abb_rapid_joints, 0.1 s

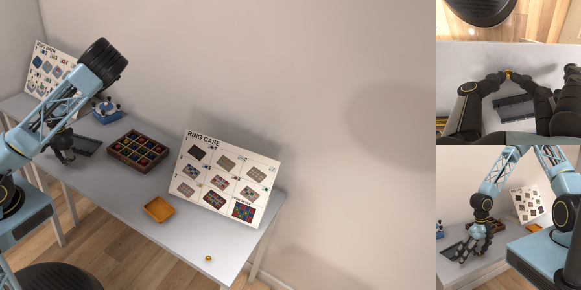R joints 26 50 60 140 -81 39 9, 431 197 839, 0 6 -100, 0 100 6, 7, tips 0 -16 175, 30 114 165, 0 14 177, -30 115 165. Torso joints 508. Camera -209 -905 1987, 67 35 -65, 54 -83 11
MoveAbsJ [25.7,50.2,59.8,139.8,-81.3,39.0,9.4], vmax, fine, tool0;
g_MoveTo 6.6;
Set_thumb [0.0,-16.4,175.1];
Set_index [30.3,114.1,165.3];
Set_middle [0.0,13.5,177.1];
Set_ring [-30.3,114.7,165.1];
Set_torso [507.8];

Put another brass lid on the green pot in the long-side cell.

MoveAbsJ [31.2,46.5,65.1,139.5,-74.4,40.6,4.6], vmax, fine, tool0;
g_MoveTo 0.0;
Set_thumb [0.0,-8.4,173.1];
Set_index [30.3,106.1,170.3];
Set_middle [0.0,1.7,173.1];
Set_ring [-30.3,106.7,170.1];
